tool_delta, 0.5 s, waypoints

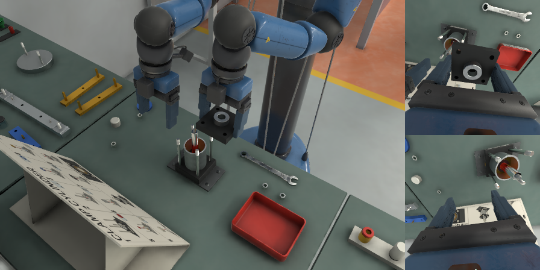R -114 574 588, -7 99 -9, 81 0 -58, 76. L 36 541 531, -8 99 -7, 81 2 -59, 80. Base. Camera 1599, -1 74 67, 100 1 0

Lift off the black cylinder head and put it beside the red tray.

R524588484500494501500 L533617565498507501490 B500500500
